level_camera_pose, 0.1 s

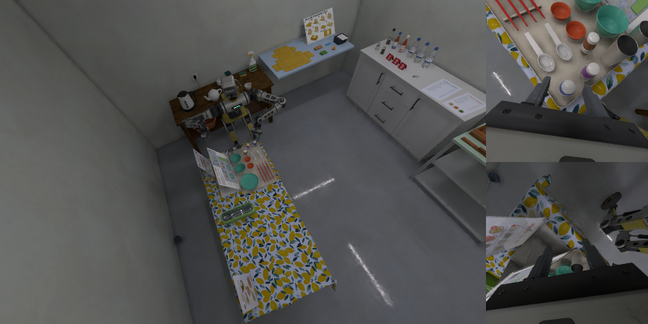R -597 1523 1210, -1 100 -10, 14 10 99, 56. L -144 1667 1262, -28 79 -55, -90 0 45, 62. Base. Camera 1770, -14 85 51, 99 16 0
R351881552499600490514510599056 L464917565472579445410500545062 B500500500

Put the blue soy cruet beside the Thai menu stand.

R351881552499600491514509599056 L464918566473579445410500544062
